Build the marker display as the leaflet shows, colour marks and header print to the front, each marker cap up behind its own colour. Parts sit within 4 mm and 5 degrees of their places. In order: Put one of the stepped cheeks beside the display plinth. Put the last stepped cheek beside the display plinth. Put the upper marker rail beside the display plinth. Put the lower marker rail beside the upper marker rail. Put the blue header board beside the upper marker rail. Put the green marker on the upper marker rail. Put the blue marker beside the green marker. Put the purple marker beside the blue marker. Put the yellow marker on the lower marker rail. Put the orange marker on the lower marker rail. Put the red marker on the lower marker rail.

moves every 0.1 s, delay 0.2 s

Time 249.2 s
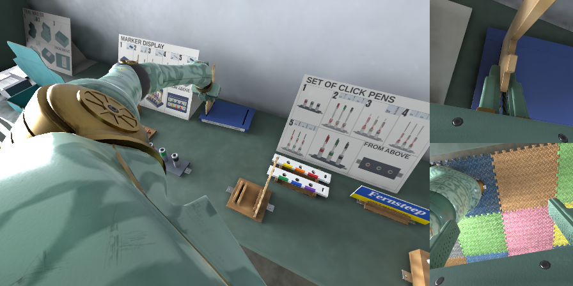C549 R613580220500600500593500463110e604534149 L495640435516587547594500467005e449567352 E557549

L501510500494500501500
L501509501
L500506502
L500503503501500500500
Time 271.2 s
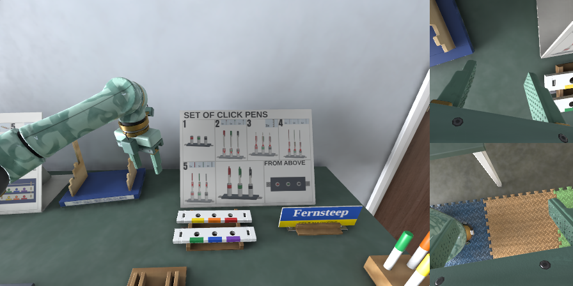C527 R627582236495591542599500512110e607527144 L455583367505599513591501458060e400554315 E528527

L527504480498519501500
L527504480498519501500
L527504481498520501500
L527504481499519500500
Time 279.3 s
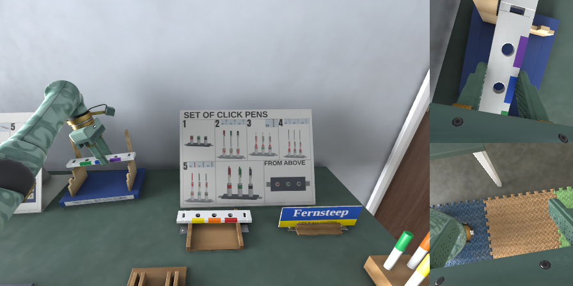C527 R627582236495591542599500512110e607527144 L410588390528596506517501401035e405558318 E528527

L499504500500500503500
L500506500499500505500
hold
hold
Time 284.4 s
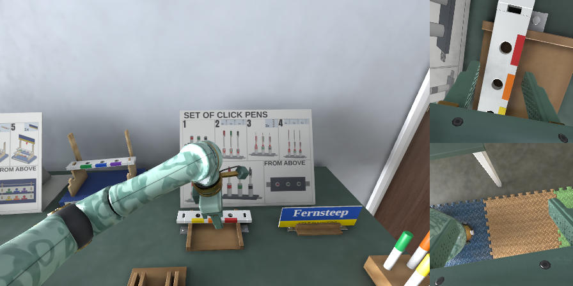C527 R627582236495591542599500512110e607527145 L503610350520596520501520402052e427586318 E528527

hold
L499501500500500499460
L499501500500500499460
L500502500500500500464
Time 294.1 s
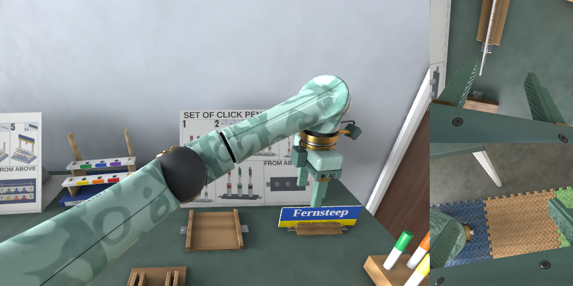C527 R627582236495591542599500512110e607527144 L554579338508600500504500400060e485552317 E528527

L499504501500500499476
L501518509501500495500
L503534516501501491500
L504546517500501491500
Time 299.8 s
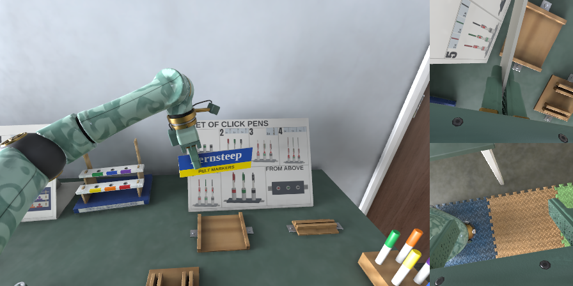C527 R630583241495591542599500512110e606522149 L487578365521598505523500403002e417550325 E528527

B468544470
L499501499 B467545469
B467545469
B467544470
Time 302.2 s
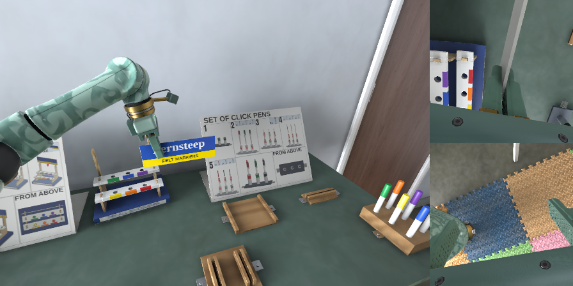C527 R630583241495591542599500512110e609522150 L456571371521598507531500405002e399547316 E528527

L446490511500496501500
L446490510500496500500
L447491510501495500500
L455493508501496501500
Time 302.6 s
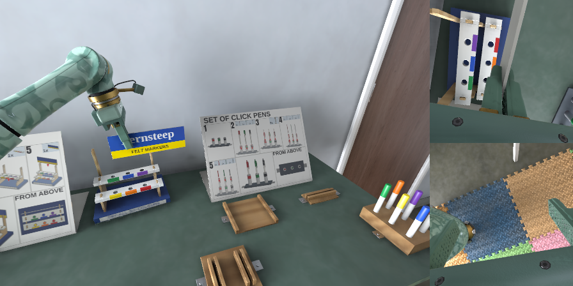C527 R630583241495591542599500512110e609522150 L430566377520598508537500407002e394545311 E528527

L466495506500497501500
L482498504
L494500502
hold
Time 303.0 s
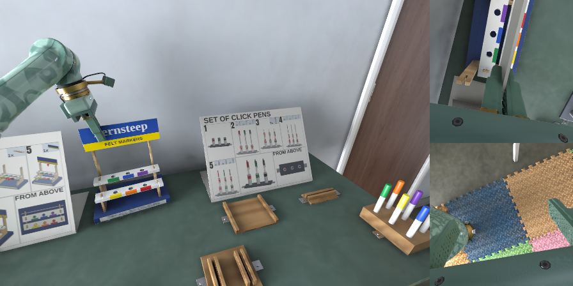C527 R630583241495591542599500512110e610522150 L416563379520598509541500409002e393544310 E528527

hold
hold
hold
hold
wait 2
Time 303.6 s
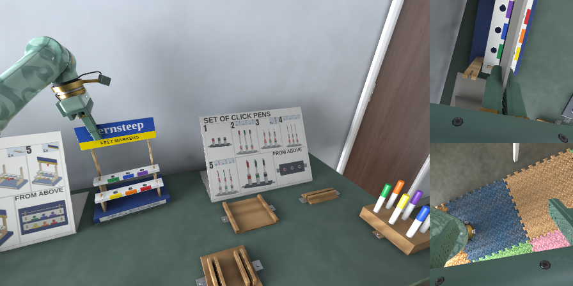C527 R630583241495591542599500512110e609522150 L415563380519598509541500409002e393544311 E528527

L494507511
L489512523
L488513525
L491510519
L494505510
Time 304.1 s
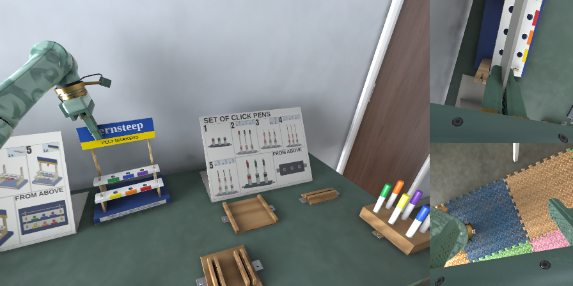C527 R630583241495591542599500512110e609522150 L411566387520598508541499409002e400543315 E528527

hold
hold
hold
L500504500
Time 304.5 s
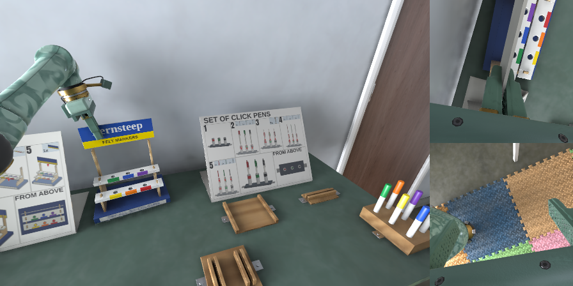C527 R630583241495591542599500512110e609522150 L410567389519598509541500409002e402543317 E528527

L500506500
L500509500
L500510499501500501500
L500507499
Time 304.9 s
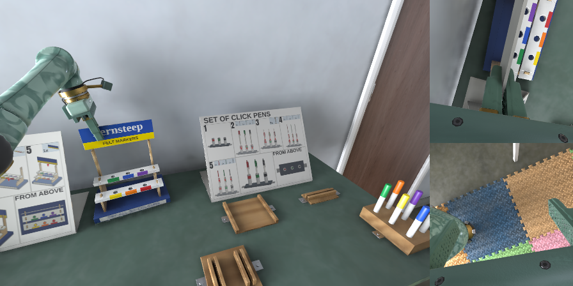C527 R630583241495591542599500512110e609522150 L410569390519598509541500409002e402544317 E528527

hold
hold
L500510500
L500517499
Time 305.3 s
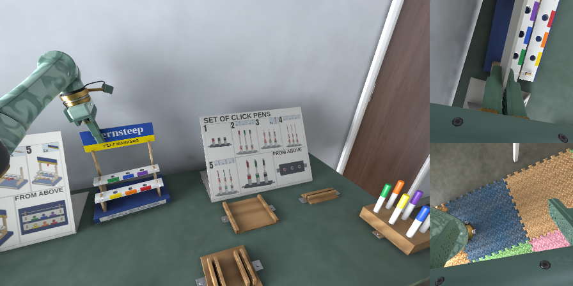C527 R630583241495591542599500512110e609522150 L410570390518598509541501409002e401545316 E528527

L499518499
L499513500
L500508500
hold
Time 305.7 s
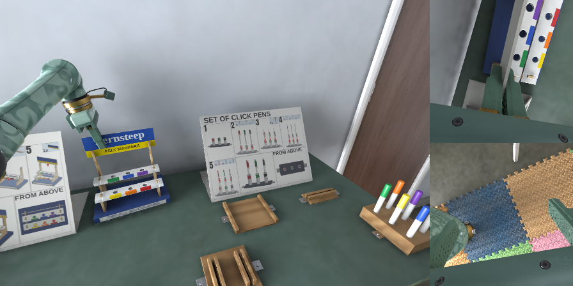C527 R630583241495591542599500512110e610522150 L410576390518598509541501409002e399548315 E528527

hold
hold
L499503499500500500524
hold
hold
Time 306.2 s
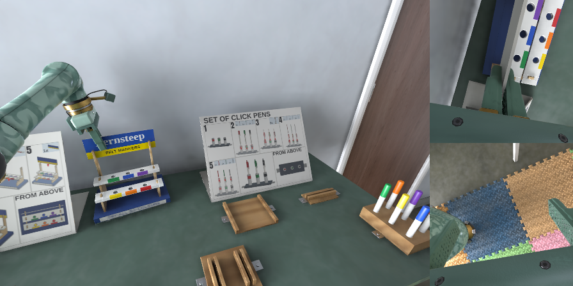C527 R630583241495591542599500512110e609523150 L410577390518598510541501409005e399548315 E528527

hold
hold
L500501500
hold
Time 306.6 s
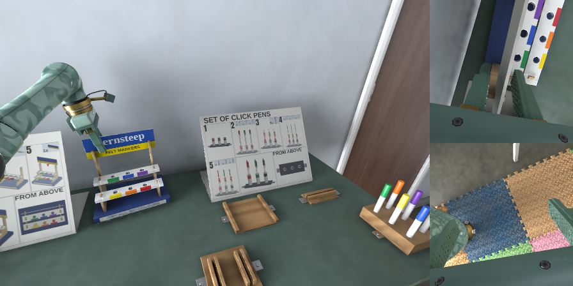C527 R630583241495591542599500512110e609522150 L410577389518598510541501409026e399548315 E528527

hold
hold
hold
R500501499500500500460 L500487499
R500501499500500500460 L501473499
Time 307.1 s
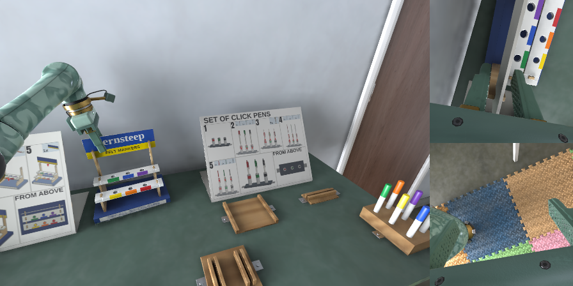C527 R630583241495591542599500512110e609522150 L410577390518598510541501409026e399548315 E528527

R500502499500500500460 L504464499500499500500
R500502500500500500460 L510464499500498499500
R499501500500500500468 L526474498501495498500
L542487495501491498500
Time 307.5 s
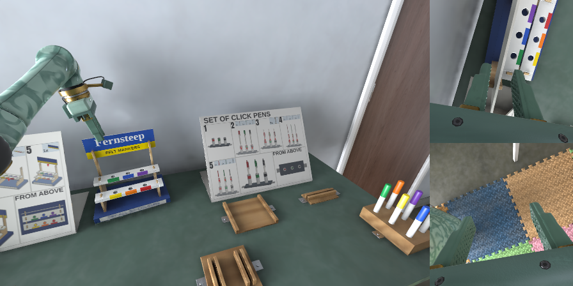C527 R630583241495591542599500512036e610523150 L413561389520598510543501410026e403541318 E528527

L550498491501489497500
L551503486502488496500
L548507479503486495500
L542509471503484495500
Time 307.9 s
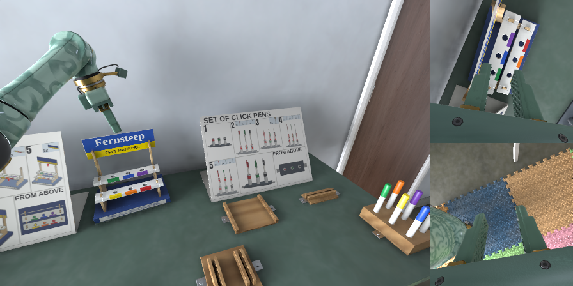C527 R630583241495591542599500512036e609522150 L431559386521597516555502417026e401543316 E528527

L531511462503483494500
L520512456503484494500
L507511451503485495500
L497510450503486496500
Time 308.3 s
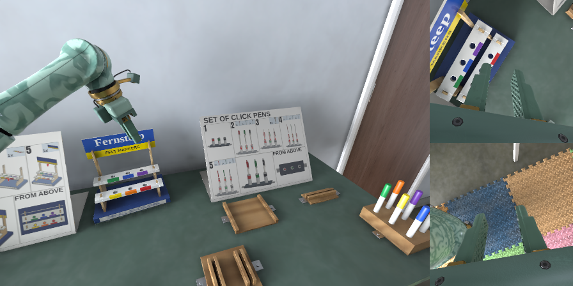C527 R630583241495591542599500512036e609522150 L445563372522594526573502432026e390546308 E528527

R500502499 L488510450503487496500
L483509452502488497500
L482507460501491497500
R500501500 L484506470501494498500
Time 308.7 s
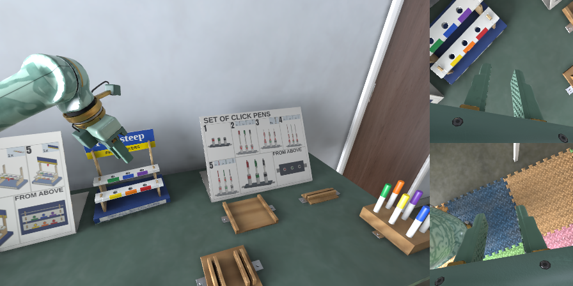C527 R630583241495591542599500512036e609522150 L441566352521591536585501448026e377547291 E528527

L490505483
hold
hold
L500502500499500500500
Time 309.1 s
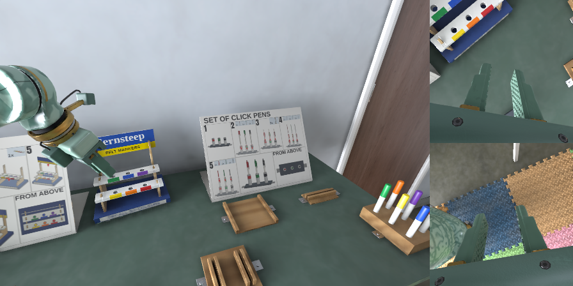C527 R630583241495591542599500512036e610523150 L437567344520590538588500452026e372547282 E528527

hold
L499502500
hold
B500502509
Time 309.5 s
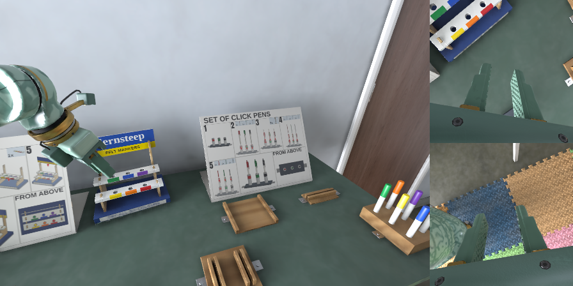C527 R630583241495591542599500512036e610522150 L437567344520591537588500452026e372547282 E528527

B501504524
B502505541
B502507555
B502509565
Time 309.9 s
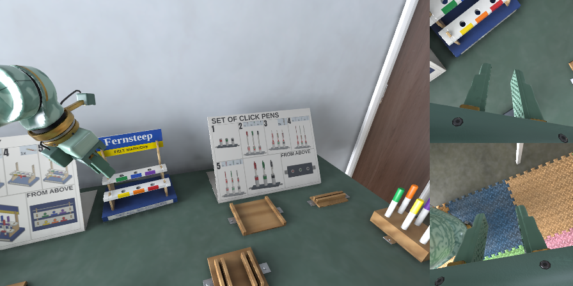C527 R630583241495591542599500512036e610522150 L437567344520591537588500452026e372547282 E528527

B503509569
B503509568
B502508562
B502507551
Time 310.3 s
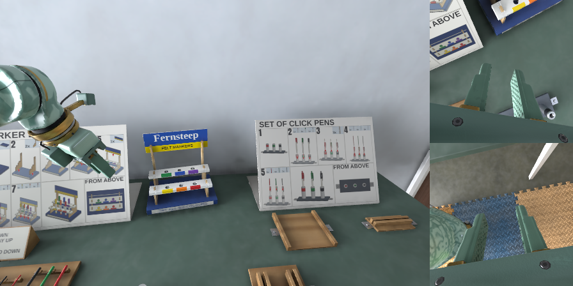C527 R630583241495591542599500512036e610522150 L437567344520591537588500452026e372547282 E529527

B502505537
B501503520
B502502512
B505503518
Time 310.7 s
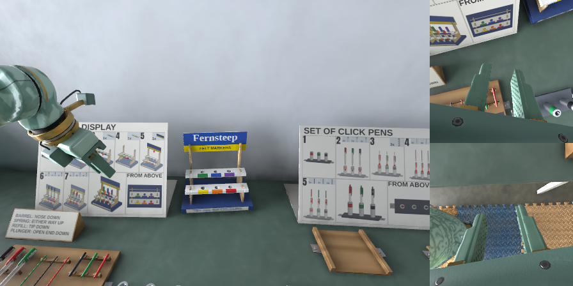C527 R630583241495591542599500512036e610522150 L437567344520591537588500452026e372547282 E529527

B509505533
B513507548
B517510560
B519511568
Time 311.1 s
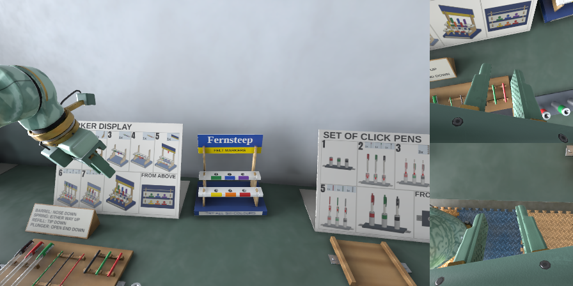C527 R630583241495591542599500512036e609522150 L437567344520591537588500452026e372547282 E528527

B519512571
B519512570
B518511565
B515508556
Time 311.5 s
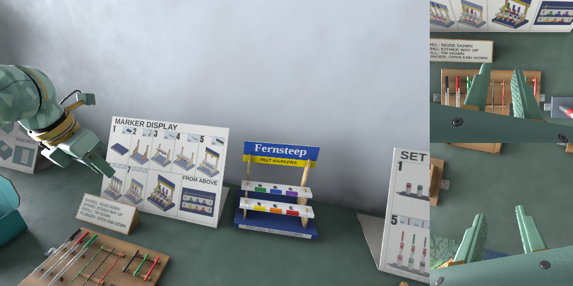C527 R630583241495591542599500512036e608523146 L437567344520591537588500452026e374547284 E528527

B512506543
B508504527
hold
hold
